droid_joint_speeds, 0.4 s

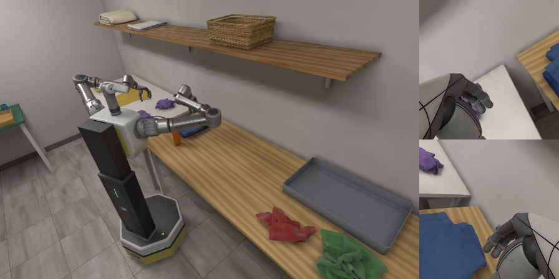R joints 62 71 -48 136 61 -83 67, 578 -216 263, 0 -1 -100, 98 17 0, 46, tips 14 20 134, 25 82 135, 7 82 135, -12 83 132. L joints 105 86 -104 129 70 -48 61, 607 274 278, 0 0 -100, -97 25 0, 69, tips 12 -8 134, 25 -93 135, 7 -93 135, -12 -94 131. Torso joints 693. Base. Camera -799 -1146 1131, 70 41 -58, 44 -89 -9

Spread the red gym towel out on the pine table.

[0.00, 0.00, 0.00, 0.00, 0.00, 0.00, 0.00, 0.56, 0.000, 0.000, 0.000, 0.000, 0.000, 0.000, 0.000, 0.000, 0.000, 0.000, 0.000, 0.000, 0.00, 0.00, 0.00, 0.00, 0.00, 0.00, 0.00, 0.33, 0.000, 0.000, 0.000, 0.000, 0.000, 0.000, 0.000, 0.000, 0.000, 0.000, 0.000, 0.000, 0.000, -0.094, -0.160, -0.112]
